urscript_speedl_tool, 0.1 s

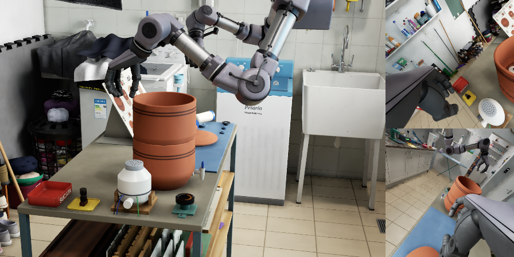R 42 421 2181, 14 99 -3, -18 0 -98, 24, tips 16 19 109, 23 73 110, 5 44 74, -11 40 66, -27 38 59. L -190 368 1552, 0 100 -1, 91 -1 -42, 24, tips 15 -27 125, 22 -67 126, 5 -67 125, -13 -66 121, -32 -68 109. Base. Camera 754, 1 29 96, 100 -2 0

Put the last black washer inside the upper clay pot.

speedl(in_tool([0.000, 0.000, 0.000, 0.00, 0.00, 0.00]), a=5) # right
rq_move(192) # right
set_thumb([0.000, 0.000, 0.000]) # right
set_index([0.000, 0.000, 0.000]) # right
set_middle([0.000, 0.000, 0.000]) # right
set_ring([0.000, 0.000, 0.000]) # right
set_little([0.000, 0.000, 0.000]) # right
speedl(in_tool([0.000, 0.000, 0.000, 0.00, 0.00, 0.00]), a=5) # left
rq_move(191) # left
set_thumb([0.000, 0.000, 0.000]) # left
set_index([0.000, 0.000, 0.000]) # left
set_middle([0.000, 0.000, 0.000]) # left
set_ring([0.000, 0.000, 0.000]) # left
set_little([0.000, 0.000, 0.000]) # left
set_base([0.013, 0.011, -0.09])
